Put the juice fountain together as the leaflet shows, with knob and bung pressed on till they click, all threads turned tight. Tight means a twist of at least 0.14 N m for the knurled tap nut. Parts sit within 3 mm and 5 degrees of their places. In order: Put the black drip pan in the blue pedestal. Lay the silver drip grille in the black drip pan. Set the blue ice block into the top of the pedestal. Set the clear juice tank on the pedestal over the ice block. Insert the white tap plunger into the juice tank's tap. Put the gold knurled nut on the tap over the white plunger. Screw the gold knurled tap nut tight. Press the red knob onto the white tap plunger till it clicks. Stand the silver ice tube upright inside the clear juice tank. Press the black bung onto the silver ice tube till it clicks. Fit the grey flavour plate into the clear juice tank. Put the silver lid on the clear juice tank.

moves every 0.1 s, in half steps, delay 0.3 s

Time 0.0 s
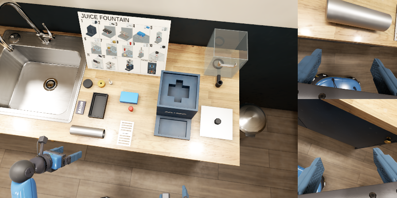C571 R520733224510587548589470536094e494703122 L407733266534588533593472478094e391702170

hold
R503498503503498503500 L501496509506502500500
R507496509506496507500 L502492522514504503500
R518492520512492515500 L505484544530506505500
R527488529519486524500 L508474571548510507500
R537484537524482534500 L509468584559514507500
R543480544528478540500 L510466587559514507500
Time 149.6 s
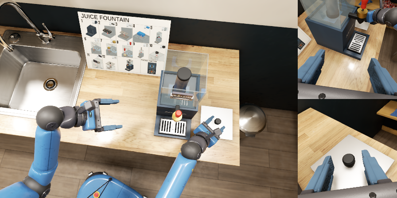C571 R573731298564550558567500426054e495691196 L466682297579559519517508402083e392699232

hold
hold
hold
hold
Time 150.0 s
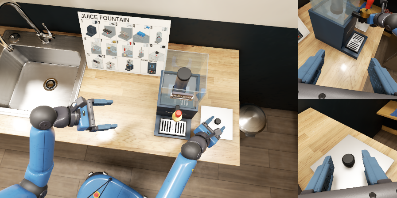C571 R573731298564550558567500426054e495691196 L463683297580557518523500403083e388700230

R504506506 L500498500
R510514512
R519524518501500498500
R522532521
R517532517502498501500
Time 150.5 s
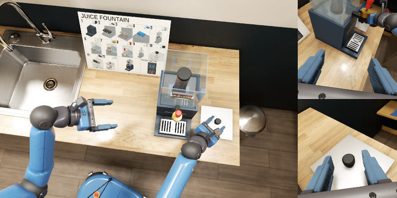C571 R574732299564550558567500426054e496690197 L463683297580557518522500403083e389699230

R509530510
R503522503500500500500
R500514500
R500506500
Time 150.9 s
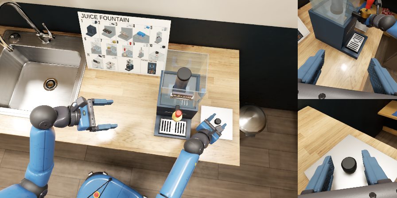C571 R578739303564550559568500426054e501685203 L463683297580558518522500403083e389700230

hold
hold
hold
R500500500500500500460
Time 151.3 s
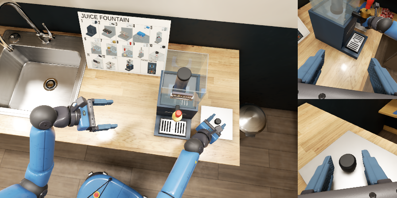C571 R578741303564550559567500426054e502684205 L463683297580557518522500403083e389699230

R500498500500500500460
R500498500500500500460
hold
R498500499500500500460
R498500499500500500470
hold
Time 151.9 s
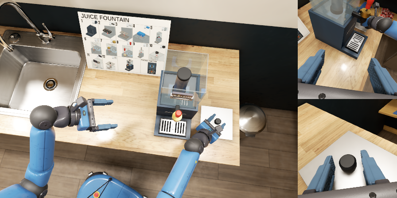C571 R578741303564550558567500426043e502684205 L463683297580557518522500403083e389700230

hold
R500494500
R500486500
R504464501500502500500
R508438501501504498500
